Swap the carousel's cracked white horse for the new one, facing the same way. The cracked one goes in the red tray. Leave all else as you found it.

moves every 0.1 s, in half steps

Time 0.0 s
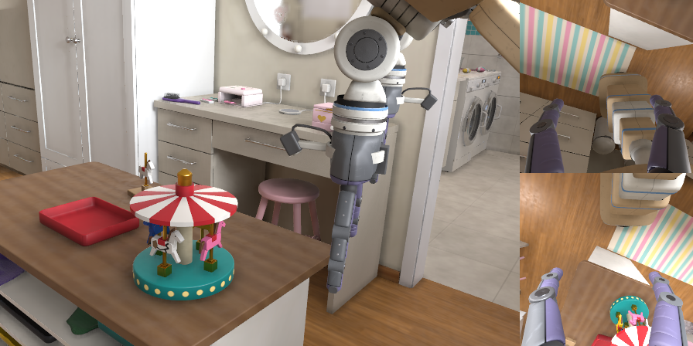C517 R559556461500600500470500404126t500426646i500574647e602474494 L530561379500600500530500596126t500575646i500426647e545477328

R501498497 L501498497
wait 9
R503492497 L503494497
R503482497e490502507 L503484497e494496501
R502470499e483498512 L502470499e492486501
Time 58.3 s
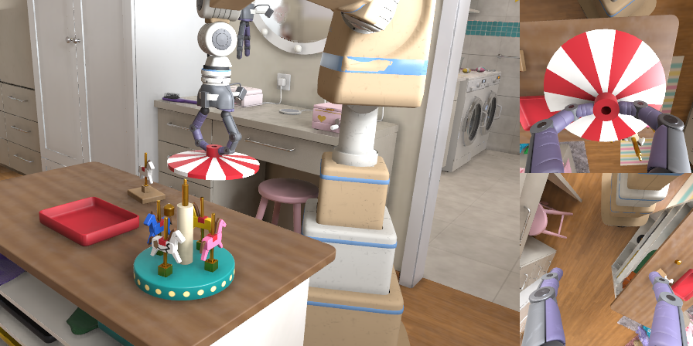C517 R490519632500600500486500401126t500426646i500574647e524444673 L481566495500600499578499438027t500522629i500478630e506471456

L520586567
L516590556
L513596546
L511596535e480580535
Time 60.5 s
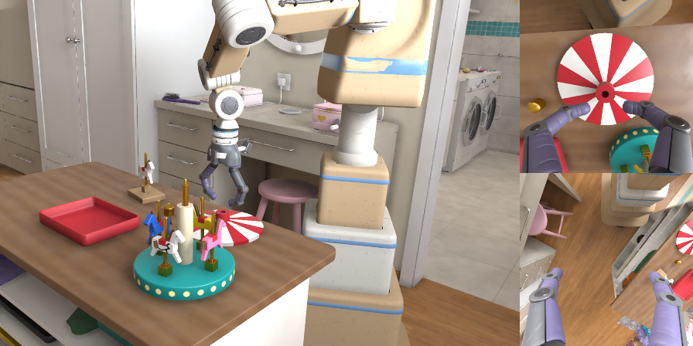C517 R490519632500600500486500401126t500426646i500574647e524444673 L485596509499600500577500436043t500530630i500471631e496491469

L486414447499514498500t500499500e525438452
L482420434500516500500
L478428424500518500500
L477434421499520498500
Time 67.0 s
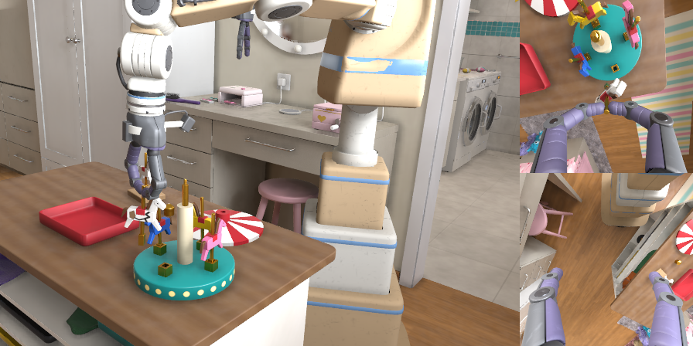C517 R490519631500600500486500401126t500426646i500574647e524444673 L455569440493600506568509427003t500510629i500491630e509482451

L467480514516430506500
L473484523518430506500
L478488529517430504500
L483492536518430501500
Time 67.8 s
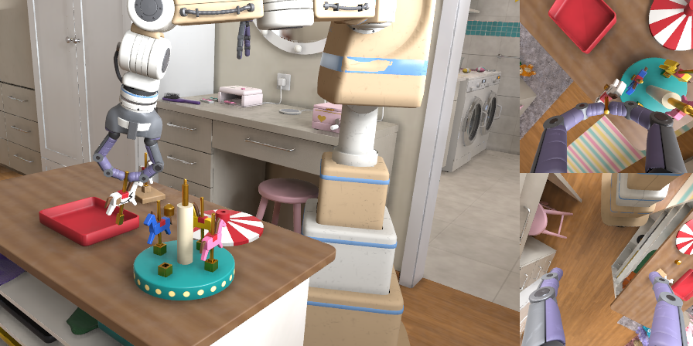C517 R491519631500600500486500401126t500426646i500574647e524444673 L445568453478596518596518522002t500510629i500491630e513488448

L505530526509474501500
L504524515504488500500
L503510507
hold
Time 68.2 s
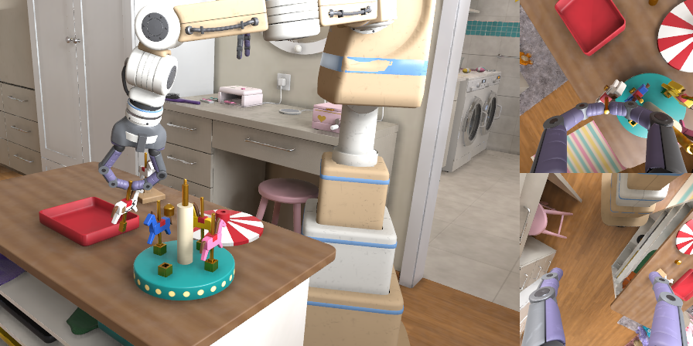C517 R490519631500600500486500401126t500426646i500574647e524444673 L445573457476595520592516535002t500510629i500491630e514491447

hold
B501500499
B504498490
B509495473
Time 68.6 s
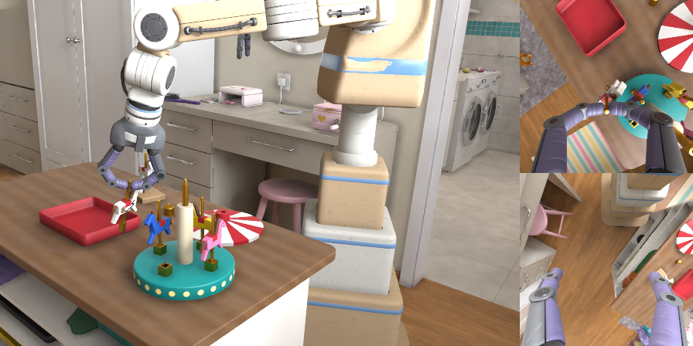C517 R491519632500600500485500401126t500426646i500574647e525444674 L444573458476595520593516533002t500510629i500491630e512491448

L502496506500500500500 B514492456
B517490445
B519488439
B518489443
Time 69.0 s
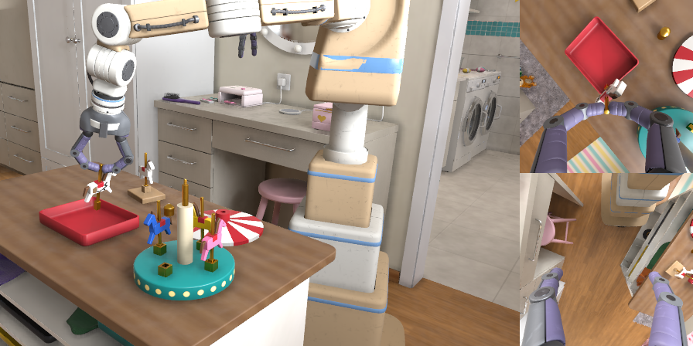C517 R494519650500600500470500405126t500426646i500574647e535444686 L421573485480595524597516519002t500510629i500491630e488491464

B515491452
B510494469
B504498487
hold
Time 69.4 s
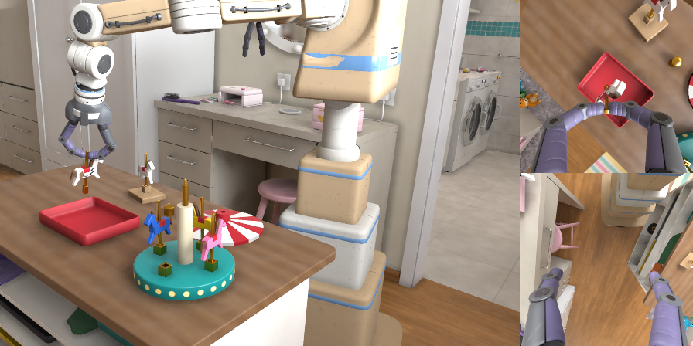C517 R499519661500600500461500408126t500426646i500574647e542443692 L409573505482595525598516509002t500510629i500491630e474491476

hold
hold
hold
hold
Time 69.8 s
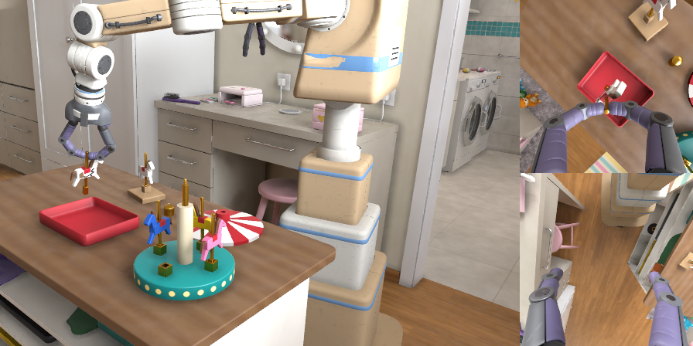C517 R499519661500600500461500408126t500426646i500574647e542444692 L409573504482595526598516509002t500510629i500491630e473491476

hold
hold
L501506506504484498500
L497516512509468496500t500497499
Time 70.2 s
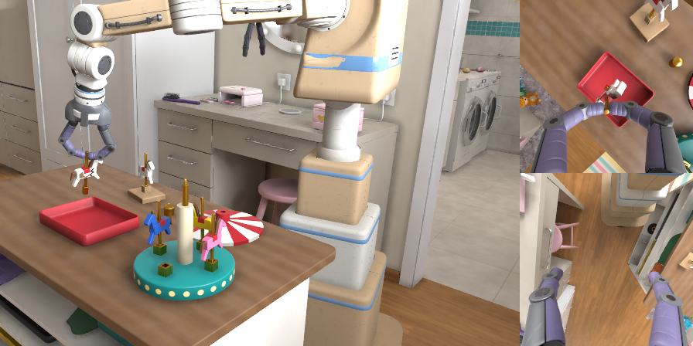C517 R499519661500600500461500408126t500426646i500574647e542444692 L409573504482595526598516511002t500510629i500491630e474491476

L493524520517452493500
L491528524520442491500i500505497
L492528521520444491500
L494526516517454493500i500505498
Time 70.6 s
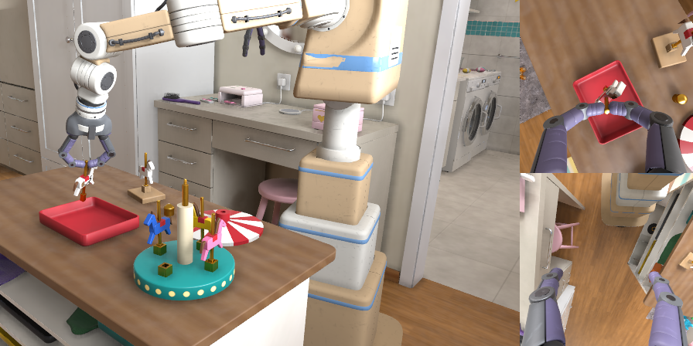C517 R498519661500600500461500408126t500426646i500574647e542444692 L407580509477592530586505551003t500510630i500491630e474497477

L498526510511468495500
L501526506506484499500
L502532504
L503536501
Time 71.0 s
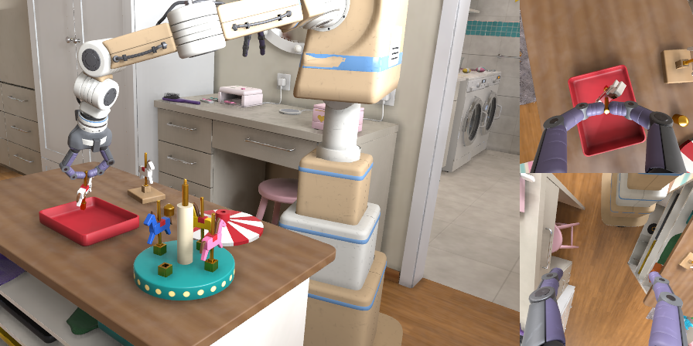C517 R499519661500600500461500408126t500426646i500574647e542444692 L406588510474591532577500564003t500510630i500491630e474501479

L507526497504500505500
L510512493510500509500
L515508485518500516500
L518508481522500521500
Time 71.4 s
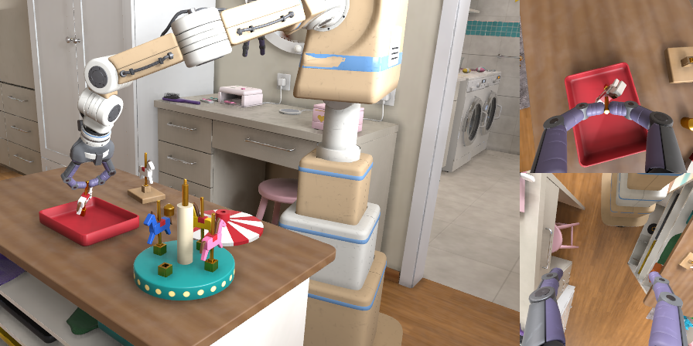C517 R498519661500600500461500408126t500426646i500574647e542444692 L407592509469587538577500564003t500510630i500491630e478504475

L518510481525500522500
L517510484526500519500
L515512485520500517500
L514512487512500512500
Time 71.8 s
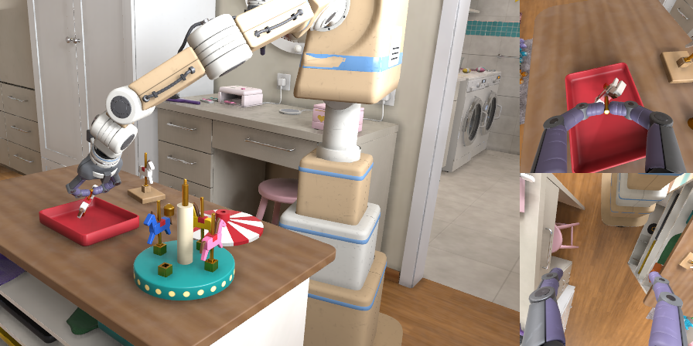C517 R499519661500600500461500408126t500426646i500574647e542444692 L410595505457574552577500564003t500510630i500491630e486508468

L519522483
L522532480
L520540481501500502500
L517540484
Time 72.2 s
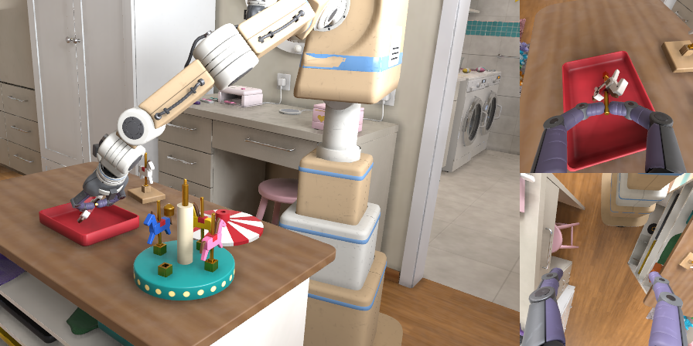C517 R499519661500600500461500408126t500426646i500574647e542444692 L413602501456572553577500564003t500510630i500491630e488512469

L512538488500500500500
L509534492
L507520497
L504506500
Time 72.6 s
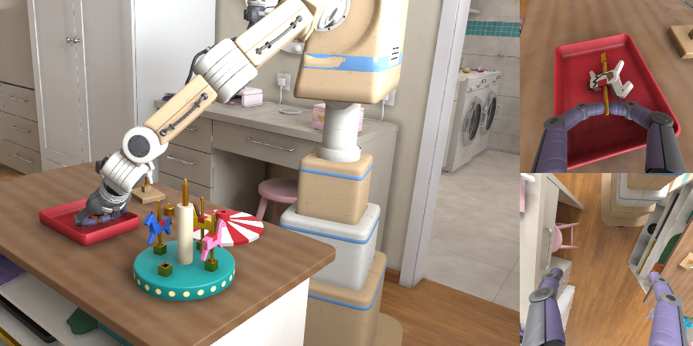C517 R498519661500600500461500408126t500426646i500574647e542444692 L415610499456572554577500563003t500510630i500491630e488518473

hold
hold
hold
Lt500499499i500502499
Lt500500499i500501500
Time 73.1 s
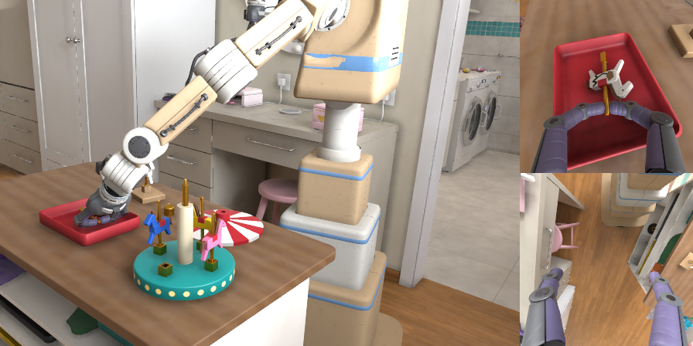C517 R499519661500600500461500408126t500426646i500574647e542444692 L415610499456572554577500564003t500511630i500491630e488518473

Lt500502500i500498500
Lt500504500i500496500
Lt500509500i500490500
hold
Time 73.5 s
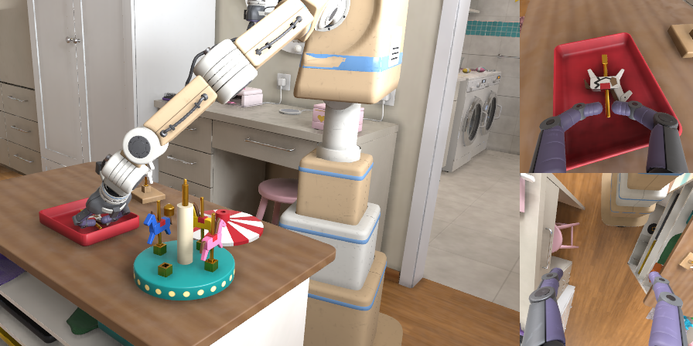C517 R499519661500600500461500408126t500426646i500574647e542444692 L415610499456572554577500564015t500517630i500485630e488518473

Lt500505500
Lt500501500
Li500499500
hold
L503484501
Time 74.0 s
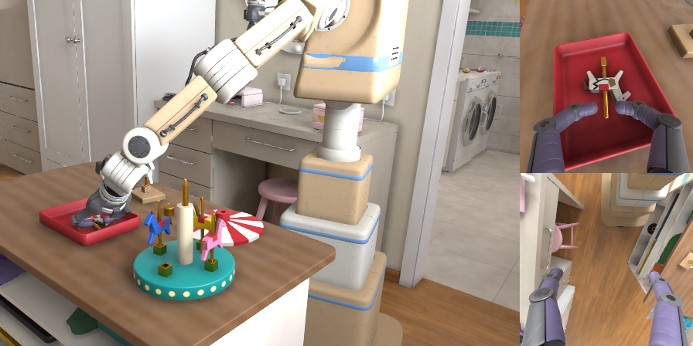C517 R499519661500600500461500408126t500426646i500574647e542444692 L415610499456572554577500564023t500520630i500481631e488518473

L503466501
L503448503498502501500
L506438508494506502500e502444469
L508434523485518506500
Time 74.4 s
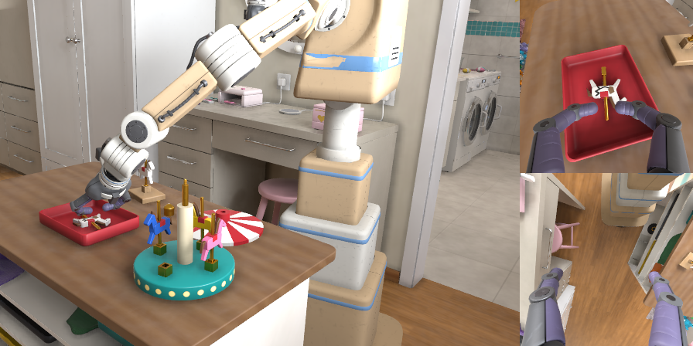C517 R499519661500600500461500408126t500426646i500574647e542444692 L415601500456573553578502562022t500520630i500481631e489510467

L510436539472532512500
L513440551463544516500
L516448556460550517500
L516456558461552515500
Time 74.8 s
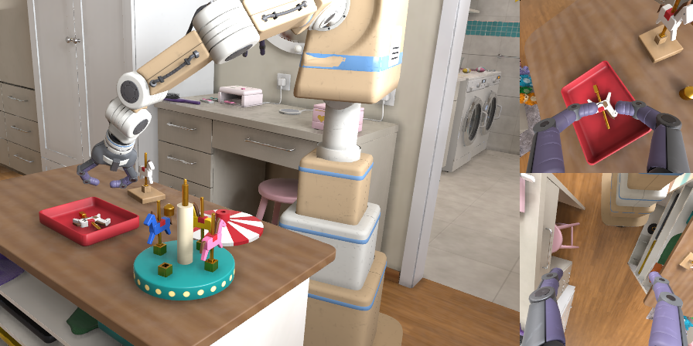C517 R499519661500600500461500408126t500426646i500574647e542444692 L417589510462581545591524533022t500520630i500481631e488499463

L514458559462554514500
L514462559464554511500
L515464561464556511500
L514466559465558509500
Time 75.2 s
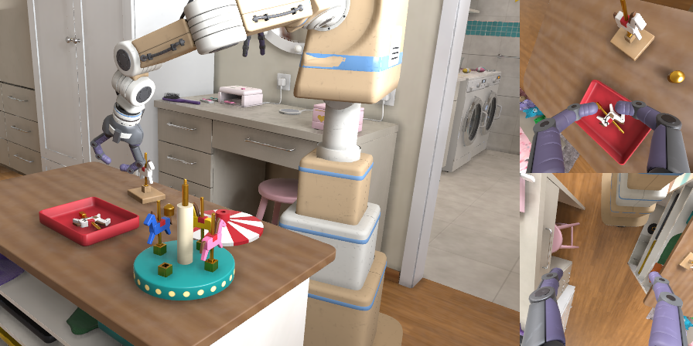C517 R498519661500600500461500408126t500426646i500574647e542444692 L420581522470589535592536486022t500520630i500481631e483497468

L514470557466558506500
L514472559467560503500
L515472561468560503500
L515474561472560501500
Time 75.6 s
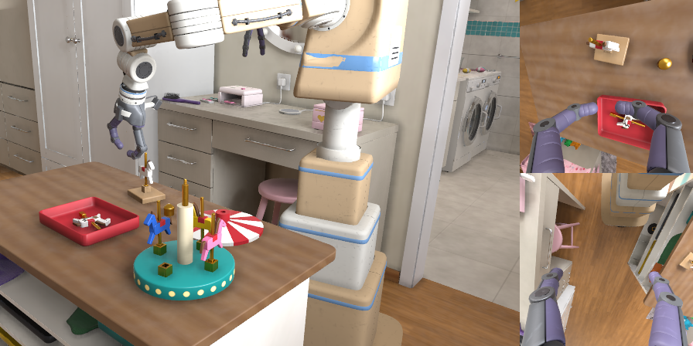C517 R498519661500600500461500408126t500426646i500574647e542444692 L423576534480595524574531440022t500520630i500481631e473497479

L514478559473560498500e450482580
L515480561474562496500e448466592
L515482561476562495500e454454596
L514486559478562494500e464450598
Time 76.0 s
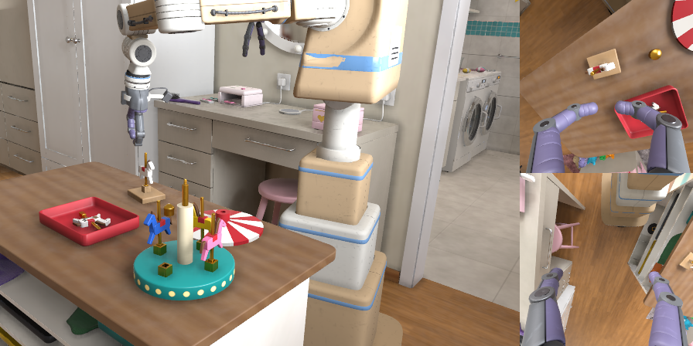C517 R498519661500600500461500408126t500426646i500574647e542444692 L426572547490599513538515409022t500520630i500481631e463490496

L515490555480560493500e472452601
L514498548482554494500e482464595
L510510539486544493500e492480588
L507520527491530495500
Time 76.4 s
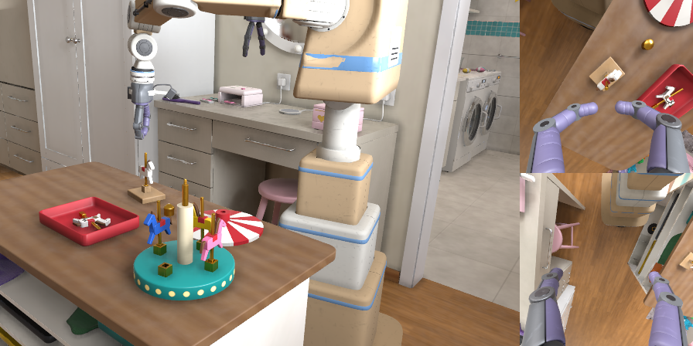C517 R499519661500600500461500408126t500426646i500574647e542443692 L428573557498600502499502400022t500520630i500481631e459482515

L506528513497514497500
L506526504
hold
L504500498
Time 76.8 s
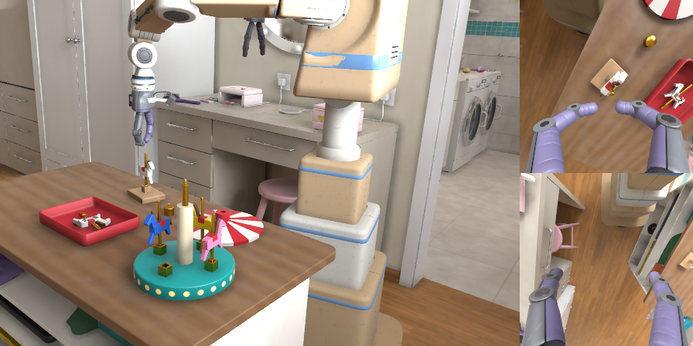C517 R499519661500600500461500408126t500426646i500574647e542443692 L429578559500600500492500400022t500520630i500481631e458484520

hold
hold
hold
L508506492500502500500t500498499i500502499
L513516484t500496498i500505498
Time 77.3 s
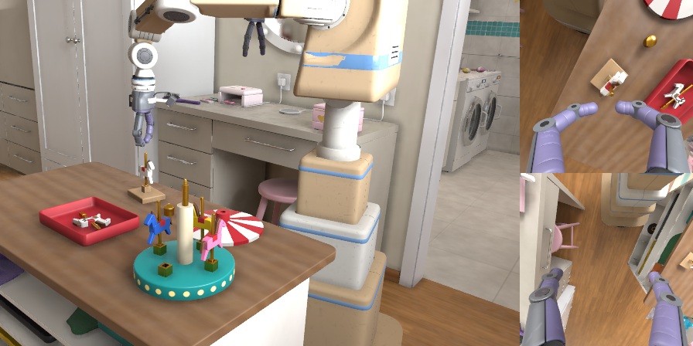C517 R499519661500600500461500408126t500426646i500574647e542443692 L429578558500600500492500400022t500520630i500481630e458485519

L511524484t500499499i500502499
L506528493t500498499i500504499
L504528498t500501501i500499501
L504524498
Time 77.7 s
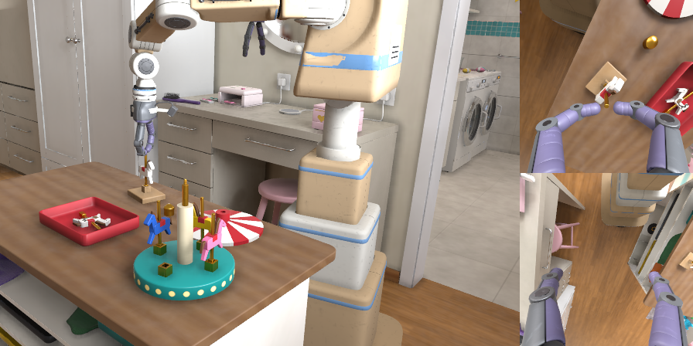C517 R499519661500600500461500408126t500426646i500574647e542443692 L430585556500600500492500400016t500517629i500485629e459489518

L504514498
hold
L503498501
hold
hold
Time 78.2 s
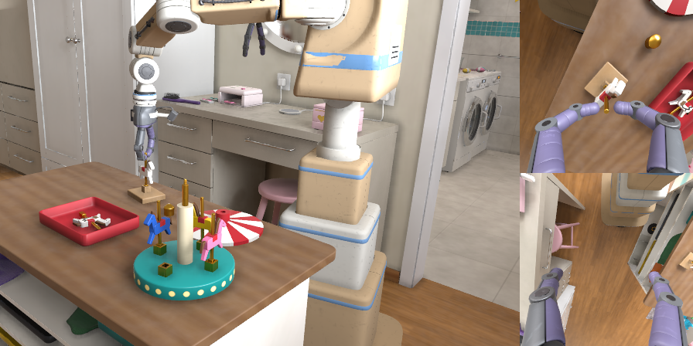C517 R499519661500600500461500408126t500426646i500574647e542443692 L430587556500600500492500400018t500518630i500483630e459490519

hold
Lt500495500i500504500
hold
Lt500495500i500504500
Lt500497500i500504500
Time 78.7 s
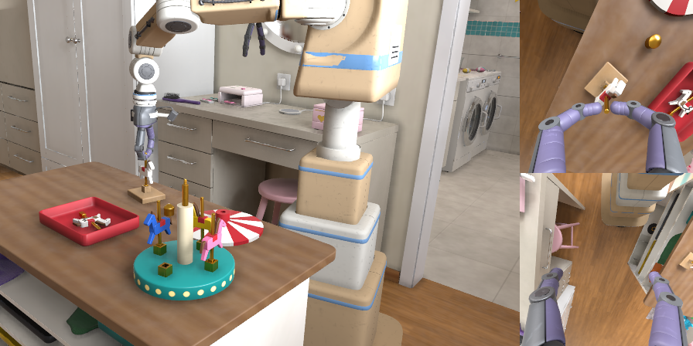C517 R499519661500600500461500408126t500426646i500574647e542443692 L430587556500600500492500400010t500513630i500487630e459490519

Lt500497500i500504500
Lt500497500i500504500
Lt500497500i500504500
Lt500501500i500501500
Lt500499498i500503498
Lt500497497i500506496
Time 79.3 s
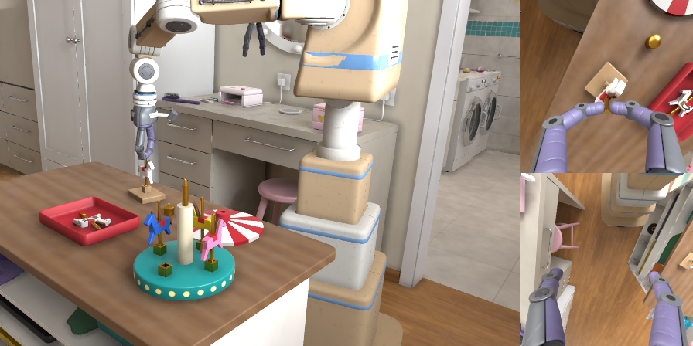C517 R499519661500600500461500408126t500426646i500574647e542443692 L430587556500600500492500400004t500511630i500490630e459490519

L504488498
L504470498t500496498i500506497
L503452497
L502442495
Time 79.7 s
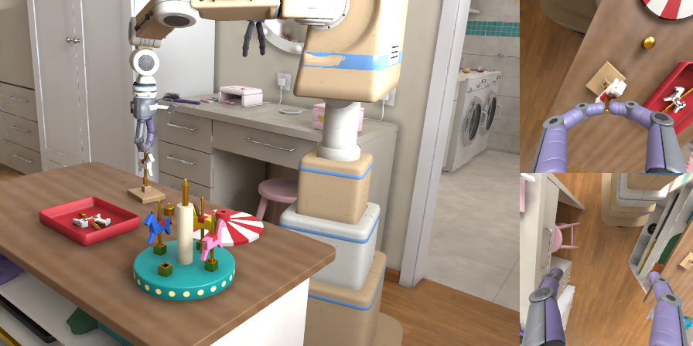C517 R499519661500600500461500408126t500426646i500574647e542443692 L430580556500600500492500400003t500510629i500491629e459487517

L501444478500498500500
L498448451
L497462432499496498500
L498484429499496498500
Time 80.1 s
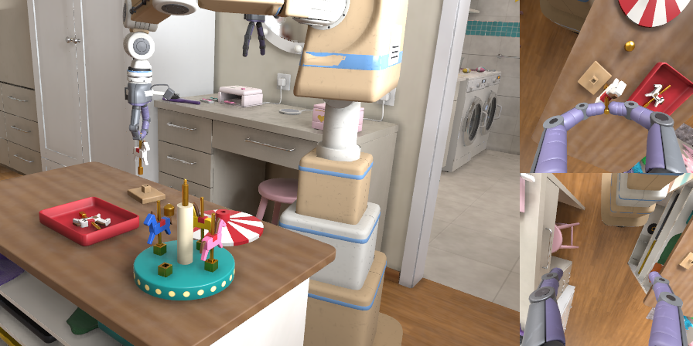C517 R499519661500600500461500408126t500426646i500574647e542443692 L429571545500600500494500400003t500510629i500491630e460481507

L499506442
L499520463500498500500
L502520484
L503508497
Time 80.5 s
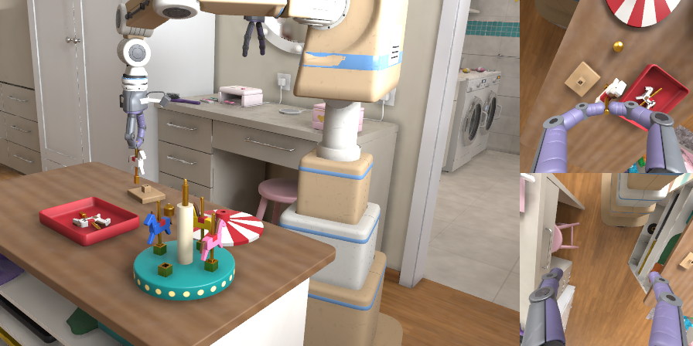C517 R498519661500600500461500408126t500426646i500574647e542443692 L429575538500600500495500400003t500510629i500491630e461483501

L503500501498500501500
hold
hold
B499501505
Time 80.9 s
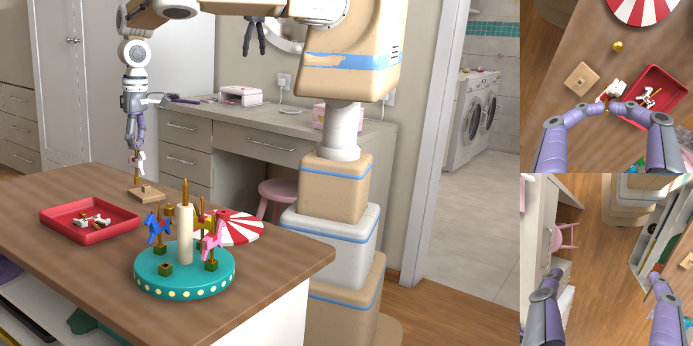C517 R498519661500600500461500408126t500426646i500574647e542443692 L429575538500600500495500400003t500510629i500491630e461483501

B494503518
B489506536
B484509551
B481511559
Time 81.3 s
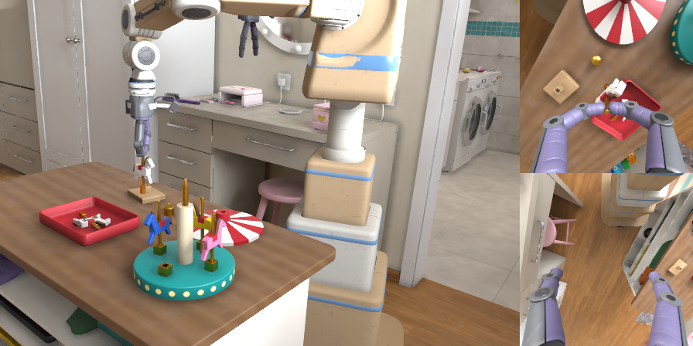C517 R494519648500600500472500404126t500426646i500574647e535443686 L439575518500600499507499400003t500510629i500491630e472483488

B481510558
B484509552
B489506536
B494503519
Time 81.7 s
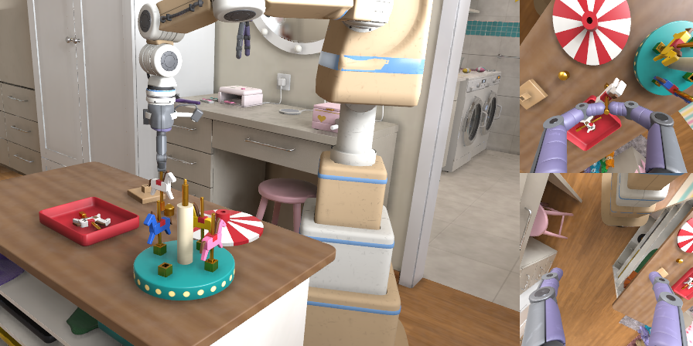C517 R490519632500600500485500401126t500426646i500574647e524443674 L453575496500600500520500402003t500510629i500491630e492483470

hold
hold
hold
hold
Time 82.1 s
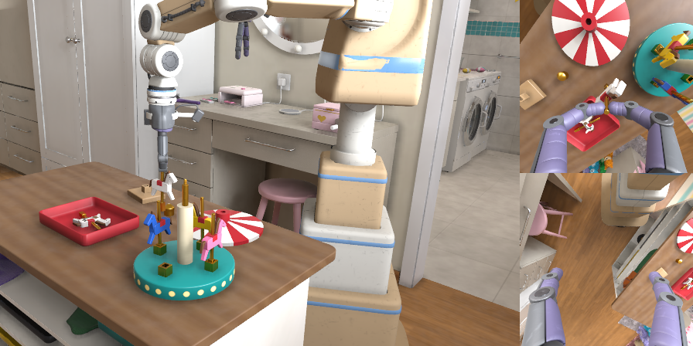C517 R490519632500600500486500401126t500426646i500574647e524443673 L453575496500600500521500402003t500510629i500491630e494483469

hold
hold
hold
L497482488
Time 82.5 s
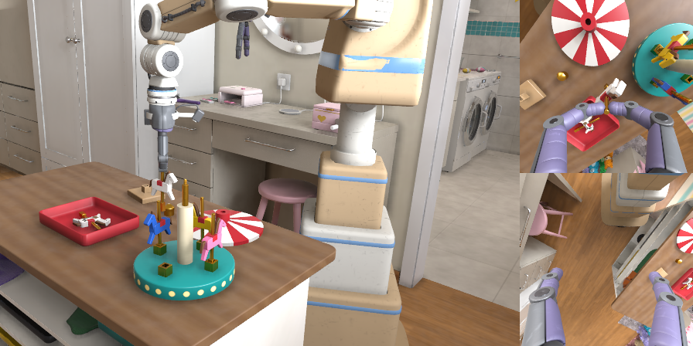C517 R490519632500600500486500401126t500426646i500574647e524443673 L453575495500600500520500402003t500510629i500491630e494483469

L490466472500498500500e501476497
L485454450e506464493
L484448433500496500500
L489444418
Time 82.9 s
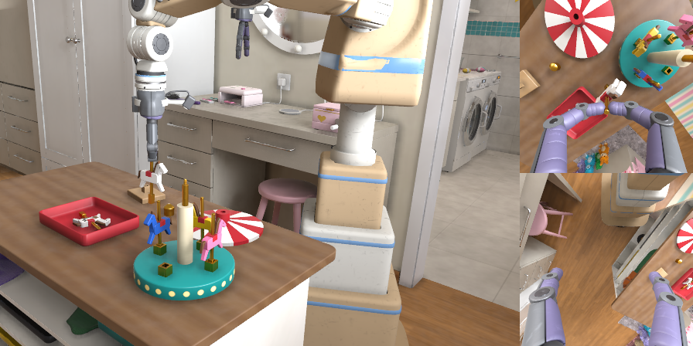C517 R490519632500600500486500401126t500426646i500574647e524443673 L449566483500600500523500403003t500510629i500491630e496477465

L495444413500496500500
L504446409498494501500
L515452409498494501500e524476475
L531462404498494501500e529474470
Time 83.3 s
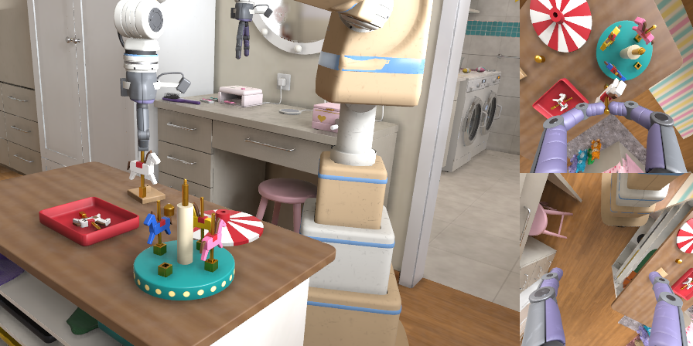C517 R490519632500600500486500401126t500426646i500574647e524443673 L451555463500600500526500404003t500510629i500491630e502471458

L540476406498494501500
L548500414
L551528430499496498500
L547558447499496498500
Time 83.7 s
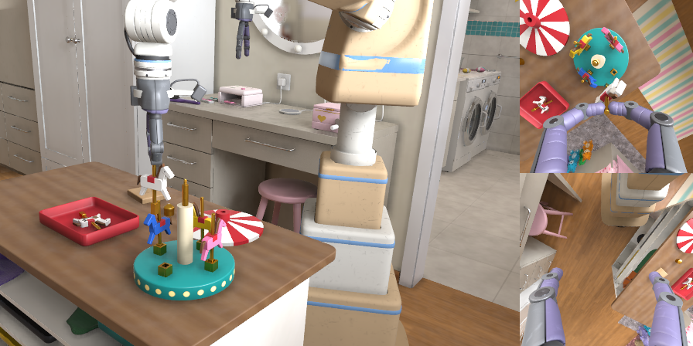C517 R490519632500600500486500401126t500426646i500574647e524443673 L459557447500600500529500404003t500510629i500491630e511472449

L534574468
L522570484498498501500
L512558497
L505542502
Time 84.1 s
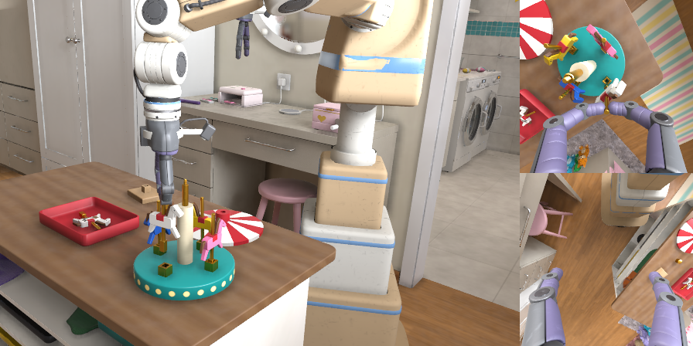C517 R490519632500600500485500401126t500426646i500574647e524443674 L464574442501600500531500405003t500510629i500491630e513479446

L503526501
L503512501e494518502
hold
hold
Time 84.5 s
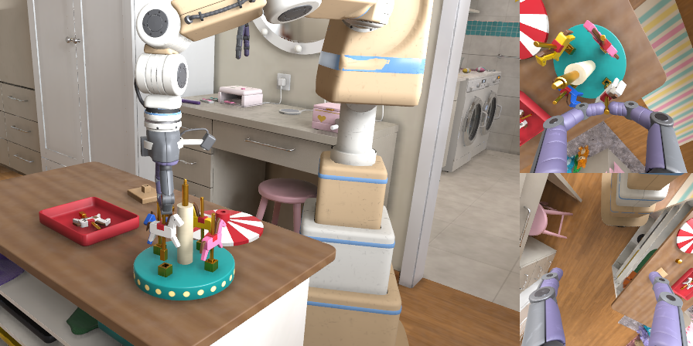C517 R490519632500600500486500401126t500426646i500574647e524443673 L464577442500600500531500405003t500510629i500491630e513482447

hold
hold
L503500503
L506504504
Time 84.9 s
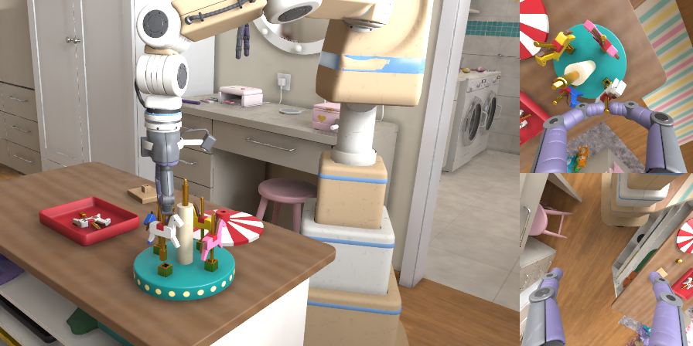C517 R490519632500600500486500401126t500426646i500574647e524443673 L464577442500600500531500405003t500510629i500491630e513482446

L508504503
L508504503500502500500
hold
L505498502
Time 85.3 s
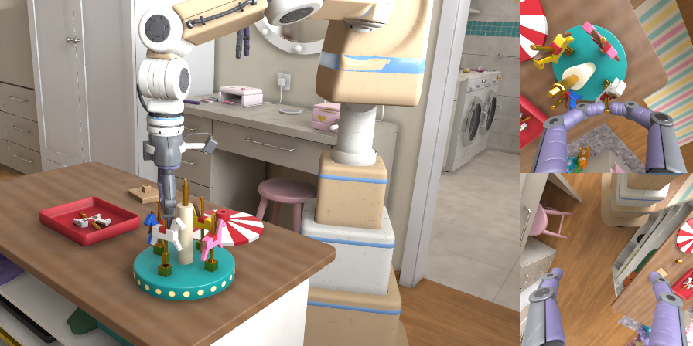C517 R490519632500600500486500401126t500426646i500574647e524443673 L465579442500600500530500405003t500510629i500491630e513483446

hold
hold
hold
hold
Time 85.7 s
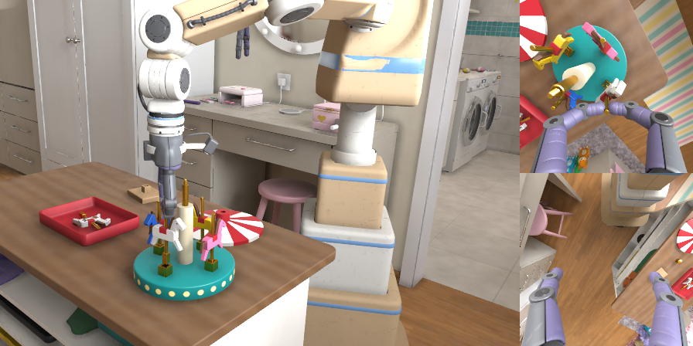C517 R490519632500600500486500401126t500426646i500574647e524443673 L465579442500600500530500405003t500510629i500491630e513483446

L503496501
L503500501
L503504501
L503506501
